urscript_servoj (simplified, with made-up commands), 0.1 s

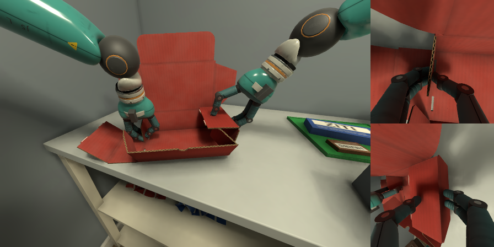R joints 98 61 -106 97 -63 27 -50, 528 -110 914, 24 53 -81, 4 -84 -54, 44, tips 0 -30 145, 12 29 147, -12 32 146. L joints 96 45 -103 93 -108 56 -8, 539 131 845, 33 3 -95, 8 -100 0, 0, tips 0 5 142, 12 -8 145, -12 -9 147. Torso joints 483. Base. Head 0 28. Camera 198 0 1067, 88 0 -47, 0 -100 0
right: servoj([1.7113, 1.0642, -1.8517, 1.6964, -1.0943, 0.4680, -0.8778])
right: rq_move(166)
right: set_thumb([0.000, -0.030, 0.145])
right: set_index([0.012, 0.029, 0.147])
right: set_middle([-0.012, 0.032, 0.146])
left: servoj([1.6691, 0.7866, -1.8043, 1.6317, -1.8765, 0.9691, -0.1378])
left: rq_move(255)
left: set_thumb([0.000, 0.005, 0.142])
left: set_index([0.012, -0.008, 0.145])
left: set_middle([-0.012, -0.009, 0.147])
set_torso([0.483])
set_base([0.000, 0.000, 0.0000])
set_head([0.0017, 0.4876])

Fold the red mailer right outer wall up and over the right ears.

right: servoj([1.8175, 1.0028, -1.9470, 1.7007, -1.1858, 0.4832, -0.7327])
right: rq_move(197)
right: set_thumb([0.000, -0.027, 0.144])
right: set_index([0.012, 0.026, 0.146])
right: set_middle([-0.012, 0.025, 0.145])
left: servoj([1.6565, 0.7736, -1.8056, 1.6007, -1.8565, 0.9597, -0.1655])
left: set_thumb([0.000, -0.021, 0.125])
left: set_index([0.012, 0.017, 0.132])
left: set_middle([-0.012, 0.019, 0.131])
set_torso([0.482])
